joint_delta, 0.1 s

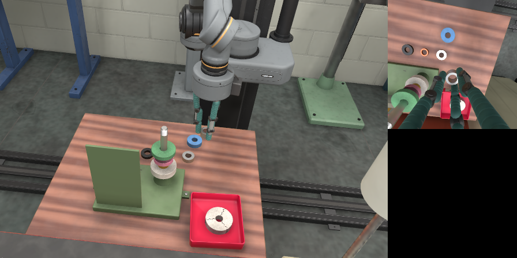R joints 69 -79 20 110 -15 58 -57, 443 -87 871, 0 1 -100, -78 63 0, 28. Torso joints 654. Base. Camera 1136 -118 1499, -74 0 -67, -7 99 8

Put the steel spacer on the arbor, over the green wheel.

R467562461431454634431493
